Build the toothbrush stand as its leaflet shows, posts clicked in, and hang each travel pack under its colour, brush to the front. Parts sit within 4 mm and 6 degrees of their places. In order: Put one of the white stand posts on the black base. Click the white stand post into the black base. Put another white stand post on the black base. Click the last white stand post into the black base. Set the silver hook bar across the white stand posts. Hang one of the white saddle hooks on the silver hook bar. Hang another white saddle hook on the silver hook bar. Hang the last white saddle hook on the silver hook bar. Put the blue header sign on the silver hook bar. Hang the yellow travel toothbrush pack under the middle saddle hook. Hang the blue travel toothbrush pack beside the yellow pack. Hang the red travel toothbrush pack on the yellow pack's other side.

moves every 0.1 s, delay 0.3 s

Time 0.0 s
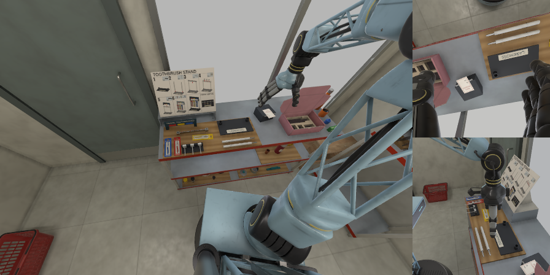C555 R597627397500600500401500514152t500408676i530590678m500590678r470590678e576510295

hold
B495500500
B483500500
B467500500
B455500500
B449500500
B450500500
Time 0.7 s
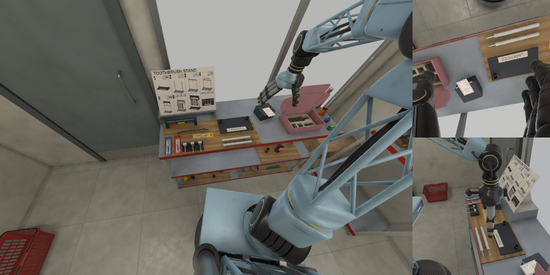C555 R597628397500600499401500514152t500408676i530590678m500590678r470590678e576510296

B456500500
B468500500
B484500500
hold
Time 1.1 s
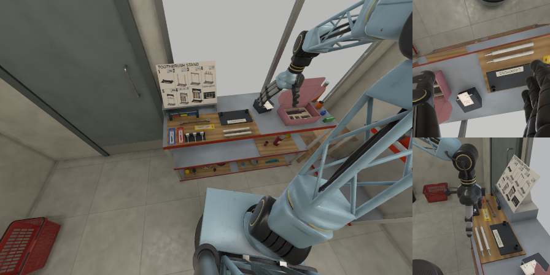C555 R597627398500600500401500514152t500408676i530590678m500590678r470590678e577510297

hold
hold
hold
hold
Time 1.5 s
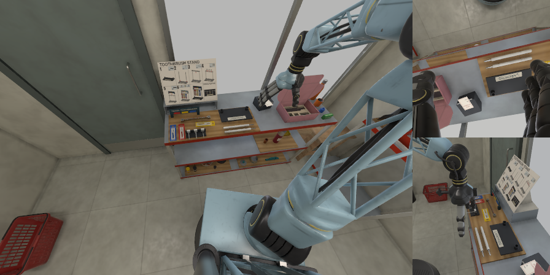C555 R597627397500600500401500514152t500408676i530590678m500590678r470590678e576510294

R500501501499517500500t500501500i500499500m500499500r500499500
R499503500499535500500t500504500i500496500m500496500r500496500
R497510502499540500500t500507500i500492500m500492500r500492500
R495518502499540500500t500510500i500490500m500490500r500490500
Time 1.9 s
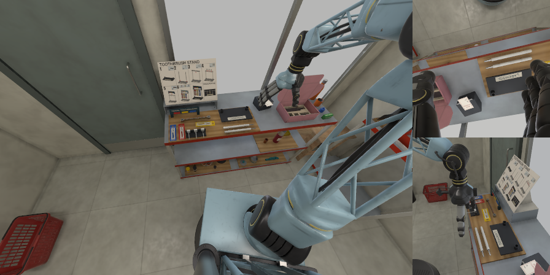C555 R597627397500600500401500517152t500408676i530590678m500590678r470590678e576510294

R494524503499540500500t500510499i500490499m500490499r500490499
R493525504498539500500t500509499i500490499m500490499r500490499
R492525505498539499500t500507500i500490500m500490500r500490500
R491527505499539499500t500506500i500490500m500490500r500490500
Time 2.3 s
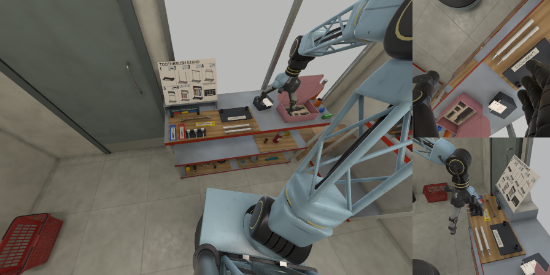C555 R595633398500600498429501571140t500417677i530580679m500580679r470580679e575511298

R489528506499539499500t500507500i500489500m500489500r500489500
R488528506499539499500t500507500i500489500m500489500r500489500
R487528508499540498500t500508499i500489500m500489500r500489500
R486527508500540498500t500509499i500489500m500489500r500489500
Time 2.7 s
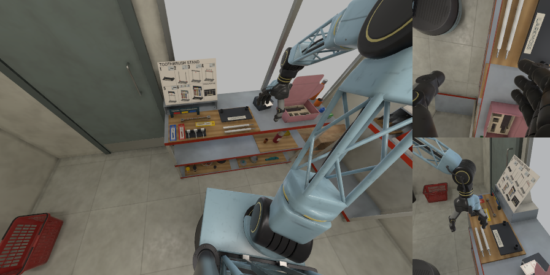C555 R592645400499600496482504598119t500425676i530568678m500568678r470568678e573514306

R485527508500540498500t500509500i500488500m500488500r500488500
R484527508500540498500t500509500i500488500m500488500r500488500
R483525510500540498500t500510500i500488500m500488500r500488500
R482525510500541498500t500511500i500488500m500488500r500488500
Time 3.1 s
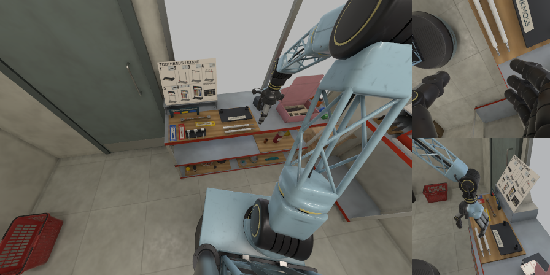C555 R586657404499600495542505591097t500434676i530554678m500554678r470554678e569518315

R482525511500542498500t500510500i500488500m500488500r500488500
R481525512501543498500t500510500i500488500m500488500r500488500
R481524511501543498500t500511500i500488500m500488500r500488500
R481522511501542498500t500512500i500488500m500488500r500488500
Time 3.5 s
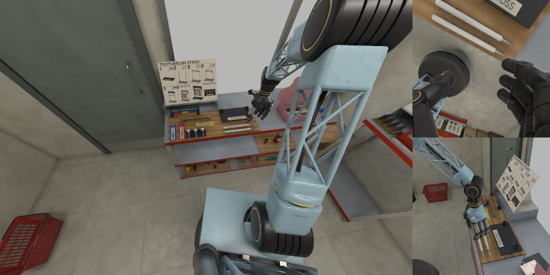C555 R577670409498600495591503541069t500446676i530538678m500538678r470538678e559524327

R481522511501542498500t500512500i500488500m500488500r500488500
R481522512501543498500t500512500i500495500m500495500r500495500
R481521512501543499500t500512500i500495500m500495500r500495500
R482520511502543499500t500512500i500497500m500497500r500497500
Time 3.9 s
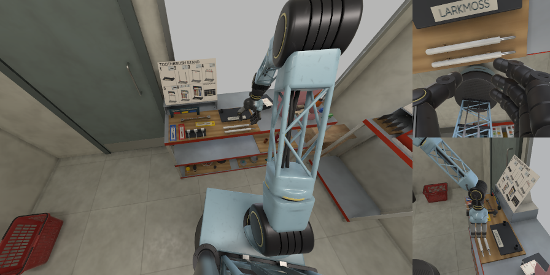C555 R570679413499600496599501485046t500457676i530526678m500526678r470526678e551529334

R484520510502543498500t500513500
R485521509502542499500t500502500
R487522508501539499500t500508497i500495498m500495498r500495498
R492520506501532499500t500502500i500499500m500499500r500499500
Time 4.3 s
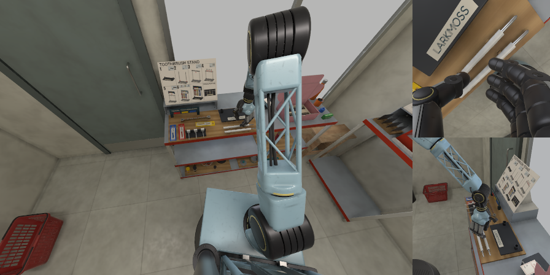C555 R561689419499600499562499422024t500472676i530519678m500519678r470519678e535538342

R495516504501522500500t500501500
R499509501501511500500t500506498i500498499m500498499r500498499
Rt500499500i500501500m500501500r500501500
Rt500502500
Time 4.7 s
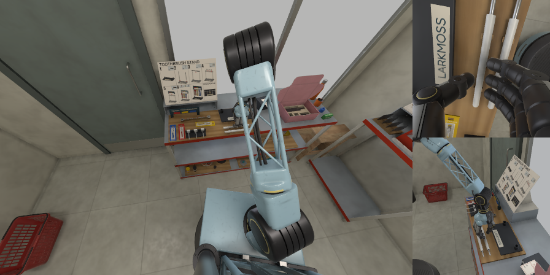C555 R557698421500600500518500402018t500476675i530517678m500517678r470517678e526546347

Rt500502500i500499500m500499500r500499500
Rt500508498i500496499m500496499r500496499
Rt500510496i500494498m500494498r500494498
R500501499t500499501i500502501m500502501r500503501
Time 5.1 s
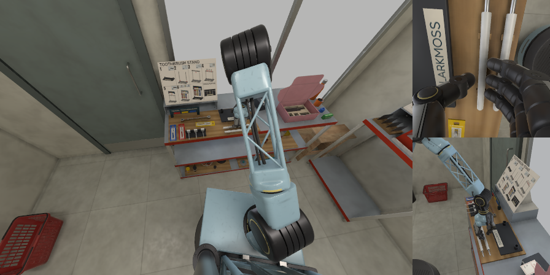C555 R557699421500600500516500401016t500478675i530517677m500517677r470517677e525546347

R500504499
R501506499i500505502m500505502r500505502
R501506499
R501505500
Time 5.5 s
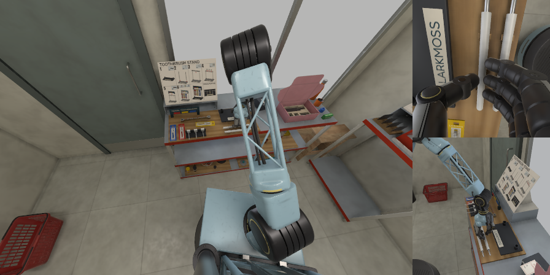C555 R557699421500600500516500401008t500484673i530515677m500515677r470515677e525546347

R500505500
R500505500
R500504500
R500503500
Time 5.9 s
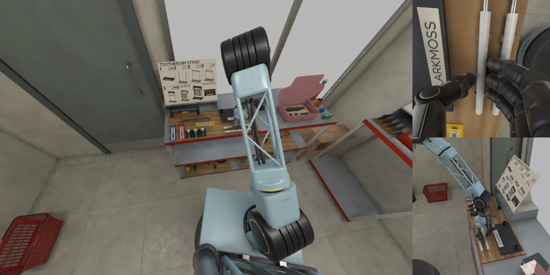C555 R558702421500600500516500401015t500480675i530518678m500518678r470518678e525548349

R500503500
R500503500
R500503500
R500503500
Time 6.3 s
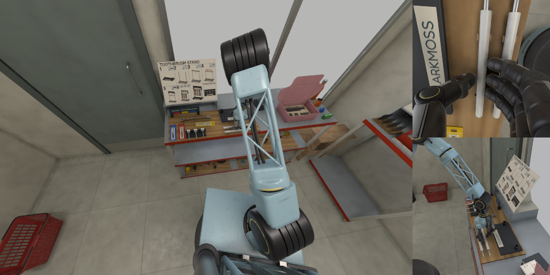C555 R558704421500600500516500401015t500480675i530518678m500518678r470518678e526549349

R500503500
R500503499499500500500
R500500500500500500500
Rm500501500
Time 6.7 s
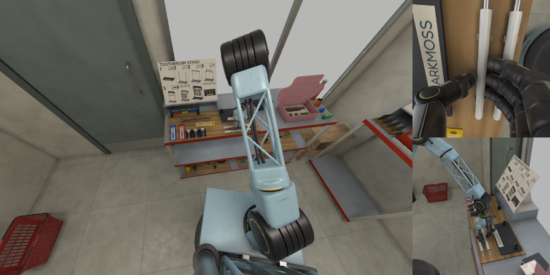C555 R558705421500600500516500401015t500480675i530518678m500518678r470518678e526549350

R500500499
hold
hold
hold
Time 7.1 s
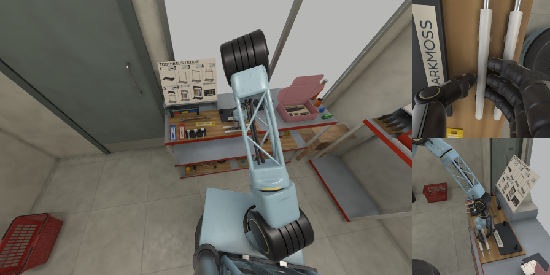C555 R557705421500600500516500401016t500480675i530519678m500518678r470518678e526550350

Rt500501501i500497500m500498500r500497500
Rt500504501i500494500m500495500r500495500
Rt500504500r500495500
Rt500506500i500499500m500495500r500498500
Rt500506497i500496498m500497498r500496498
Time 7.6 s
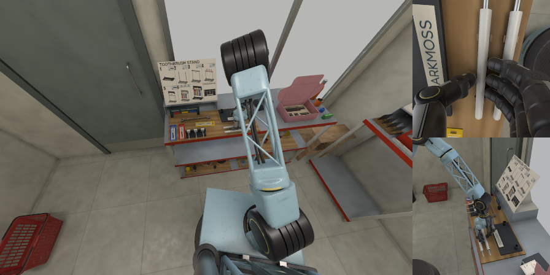C555 R557705421500600500516500401015t500479676i530518678m500518678r470518678e526549350

Rt500515494i500491497m500493497r500492497
Rt500522489i500486495m500488495r500487495
Rt500523489i500486494r500487495
Rt500523489i500486494m500487495r500487495
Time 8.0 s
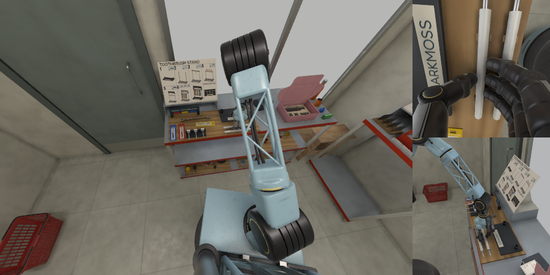C555 R557705421500600500516500401010t500482676i530516679m500515678r470515678e526549350

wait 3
R500487500501499500500
R499474501504496500500
R495468504511489498500
R491471508518482495500
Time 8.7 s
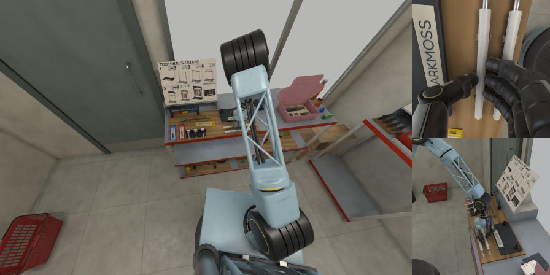C555 R557705421500600500516500401008t500483676i530515678m500515678r470514678e526549350

R487475512522478492500
R486479513522477490500
R486483513522478489500
R485486513521478488500
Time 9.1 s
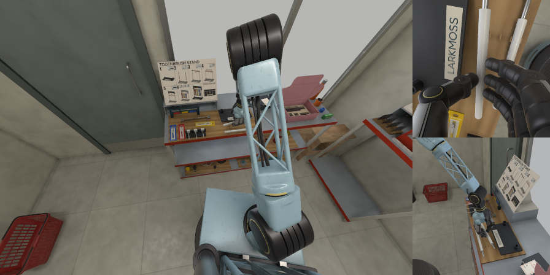C555 R555693423502599516532515406007t500484675i530514678m500514678r470514678e528538340

R486487514522478486500
R485488516523478485500e527499503
R484489517523478485500e515505509
R483489517523479485500
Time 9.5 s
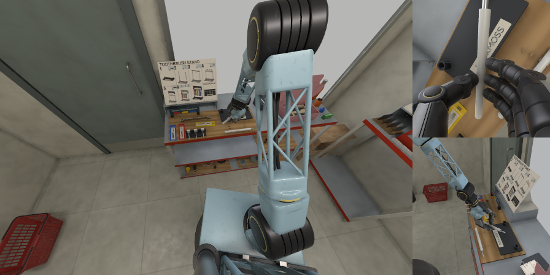C555 R549685430506587548564533431007t500484675i530514678m500514678r470514678e538529332

R485490518523481486500
R487491518524482486500
R487492518524484486500
R487492519525486487500
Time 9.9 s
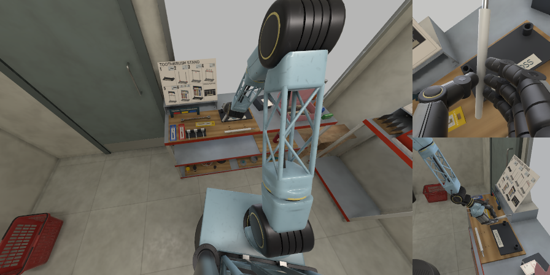C555 R542679438504565576589532468007t500484675i530514678m500514678r470514678e545530335

R489493520526488488500
R491497520525489489500
R493503516523492491500e488547535
R494508512521495493500
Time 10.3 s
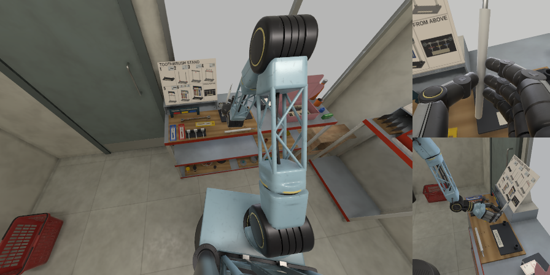C555 R536674447494535593598518500007t500484675i530514678m500514678r470514678e543540345

R496508506514497496500
hold
R501500500
hold
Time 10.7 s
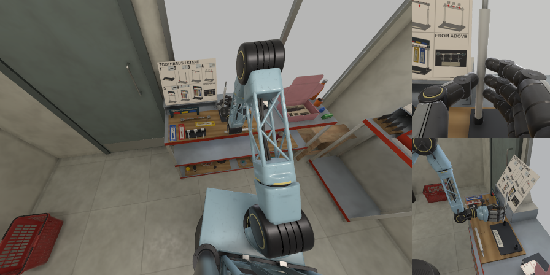C555 R533673454485505599599501515007t500484675i530514678m500514678r470514678e538558359

hold
hold
R500501500
R499503501500500501500
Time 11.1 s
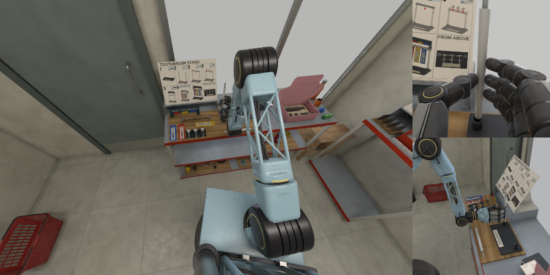C555 R533674454484500599599500516007t500484675i530514678m500514678r470514678e538562361

R499503501
R499502500
R500502500499500500500
R500502500t500522490r500486494
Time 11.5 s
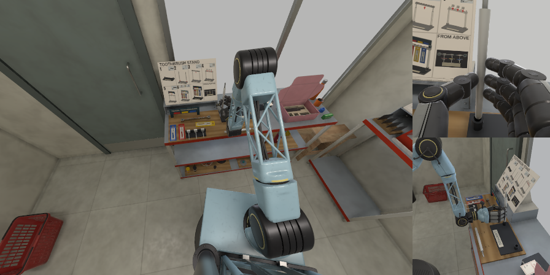C555 R532675455484500599599500516007t500484675i530514678m500514678r470514678e538562362

hold
R500502500
R500502500
R500502500
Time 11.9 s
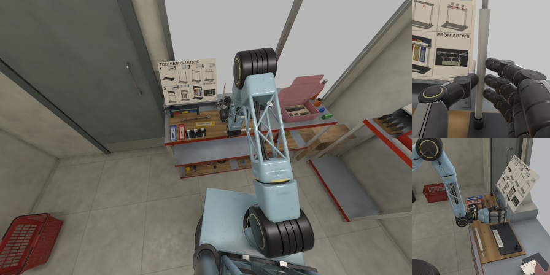C555 R532676455484501599599501516007t500484675i530514678m500514678r470514678e538563362

R500502499
R500504499
R500506500
R500506500
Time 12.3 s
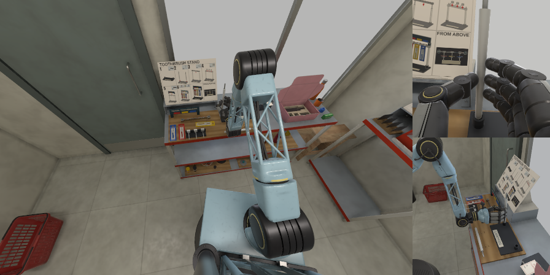C555 R532677455484501599599501516007t500484675i530514678m500514678r470514678e538563362

R500505500
R500504500
R500505500
R500504500
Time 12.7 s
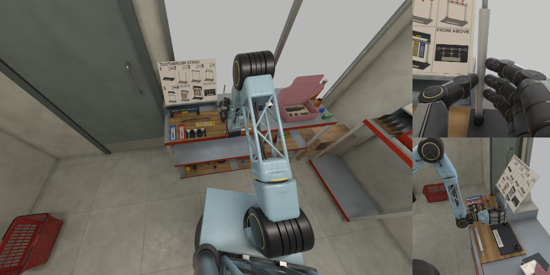C555 R532679455484501599599501516007t500484675i530514678m500514678r470514678e538565363

R500503500
R500503500
hold
hold
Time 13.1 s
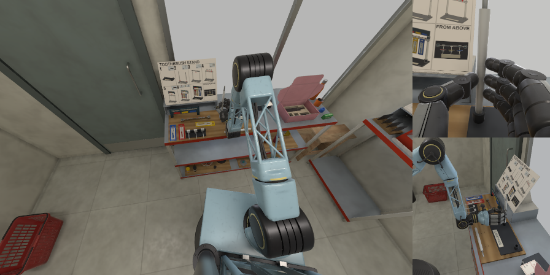C555 R532681455484501599599501516007t500484675i530514678m500514678r470514678e538567364

R501500499
hold
hold
R500500500t500512495i500493497m500493497r500492497
Rt500501500i500499500m500499500r500499500
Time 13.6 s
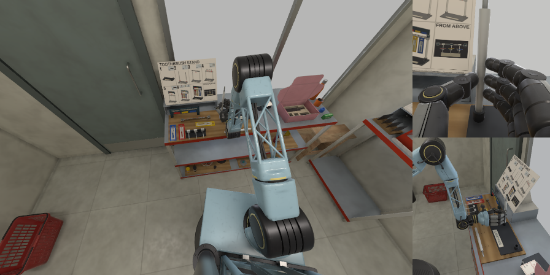C555 R532682455484501599599501516007t500484675i530514678m500514678r470514678e538568365

Rt500499500i500501500m500501500r500501500
hold
Rt500500499i500501500m500501500r500501500
Rt500500499i500501500m500501500r500501500
Rt500497500i500503500m500503500r500503500
